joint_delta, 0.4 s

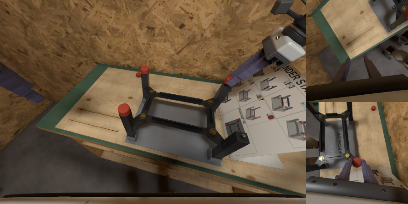R joints 108 68 -92 99 -69 84 -28, 480 -295 240, 17 34 -92, 88 -48 -1, 35. L joints 126 74 -93 124 -77 106 11, 368 339 286, 22 8 -97, -60 -77 -20, 50. Torso joints 356. Base. Head 0 50. Camera 147 0 505, 64 0 -77, 0 -100 0

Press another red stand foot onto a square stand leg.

R491504498505495489497466 L500499500499500500500500 B500500500
